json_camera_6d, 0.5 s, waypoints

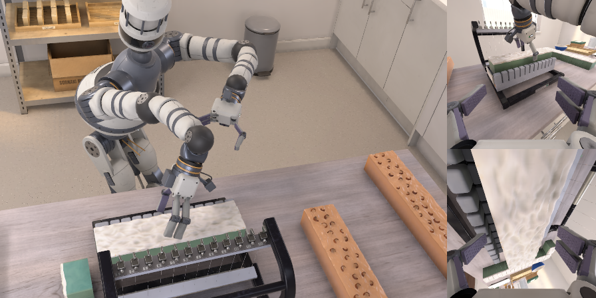R -143 185 1234, -38 90 22, 34 36 -87, 119. L -26 -17 1437, -29 79 -54, -96 -25 14, 120. Camera 1122, 8 -74 -67
{"right": {"position": [-0.143, 0.185, 1.234], "rotation": [0.863, 0.252, 0.438, 0.338, 0.357, -0.871], "gripper": 0.119}, "left": {"position": [-0.026, -0.017, 1.437], "rotation": [0.027, -0.560, -0.828, -0.957, -0.254, 0.140], "gripper": 0.120}}

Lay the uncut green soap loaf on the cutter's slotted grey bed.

{"right": {"position": [-0.144, 0.101, 1.220], "rotation": [0.864, 0.252, 0.436, 0.336, 0.358, -0.871], "gripper": 0.120}, "left": {"position": [-0.026, -0.017, 1.436], "rotation": [0.027, -0.560, -0.828, -0.957, -0.254, 0.141], "gripper": 0.120}}
